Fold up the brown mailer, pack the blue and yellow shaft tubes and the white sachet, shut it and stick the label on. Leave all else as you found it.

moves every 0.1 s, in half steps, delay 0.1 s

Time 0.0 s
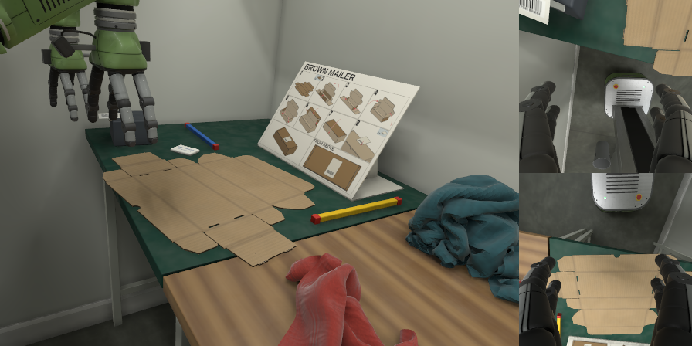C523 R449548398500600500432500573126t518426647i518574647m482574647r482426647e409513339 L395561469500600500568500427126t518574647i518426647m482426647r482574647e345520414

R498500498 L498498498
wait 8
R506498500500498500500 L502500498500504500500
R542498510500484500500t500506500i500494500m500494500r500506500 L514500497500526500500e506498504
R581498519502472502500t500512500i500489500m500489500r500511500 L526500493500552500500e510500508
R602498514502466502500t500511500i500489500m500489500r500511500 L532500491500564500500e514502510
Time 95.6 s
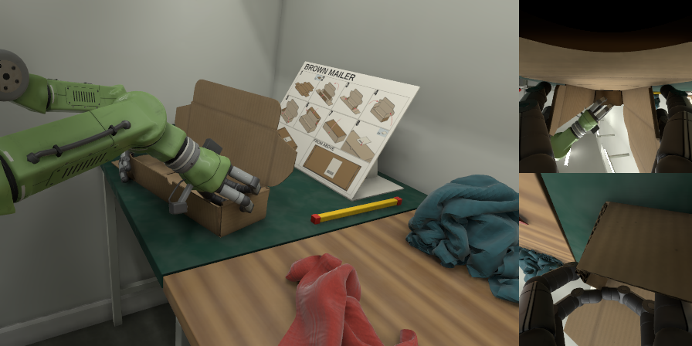C523 R504583405568564534436531570009t518485631i518510626m482500628r482488624e425541316 L450588453562544435573500569126t518579644i518422644m482421644r482580644e379537429

R498550490t501508495m500491495r500507502 Lr500497501
Ri500498500
Rt500508496
R498550490 Lr500497501
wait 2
R498542490502500508500t500510495i500496499m500489494r500509501 Lt500495503i500505502r500501500
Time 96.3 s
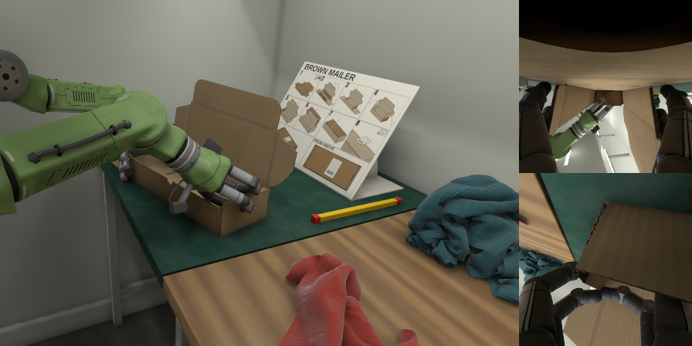C523 R504583405568564534435531570009t518484631i518509626m482500628r482488623e425541317 L450588453562544435573500569126t518579644i518422644m482421644r482579644e379538429

R498534490508500508500t500515491i500490494m500483488r500516497
R498526490t500517490i500487492m500481486r500518495 Lt500495502i500505502
R498520490i500487492m500480485r500518494 Lt500496501i500508503m500511504r500490504
R498514490500502506500m500479484 Lt500487503i500522505m500526507r500475507
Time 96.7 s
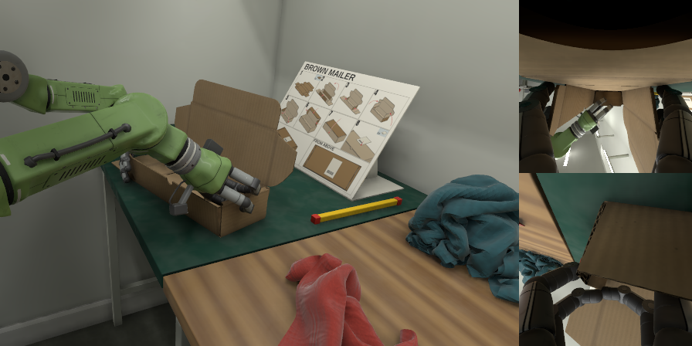C523 R504582405567564538434528570008t518485630i518509626m482501629r482489624e424541315 L450588453562544435572500569126t518575646i518426646m482421644r482581643e378538429

R498512492 Lt500477505i500537506m500541508r500460508
R498510492 Lt500478504i500534504m500538506r500463506
Lt500489503i500520504m500527506r500475506
R498510494 Lt500498500i500506501m500513504r500488504
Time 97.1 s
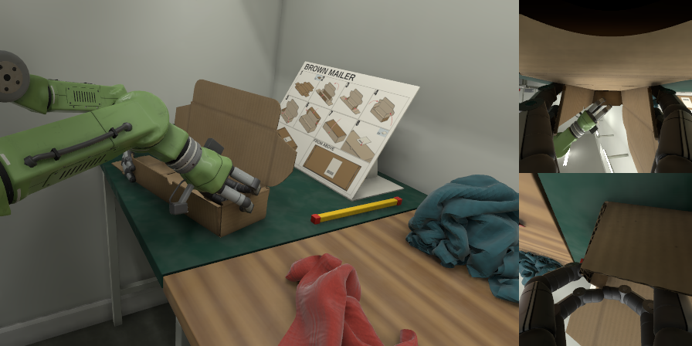C523 R504582405566565538434526570007t517486631i518509627m482502630r482490625e423541315 L451588454562544435572501569114t518566648i518437649m482429647r482573646e378538429

Lt501507498i500493498m500501501r500500501
Lt501511496i500487495m500495498r500506498
hold
hold
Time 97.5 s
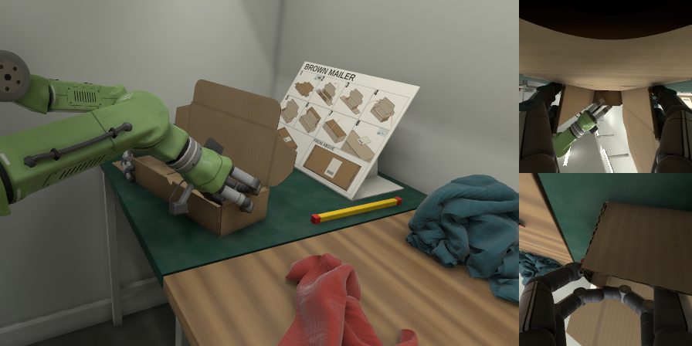C523 R504582405566565538434526570007t517486631i518509627m482502630r482490625e423541315 L451588454562544435572500569124t518571647i518432648m482426646r482576645e379538429

Lt500498501i500500501m500503501r500495502
Lr500493504
Lm500505503r500492504
R502512492500496504500 Lt500497501m500504502r500493503
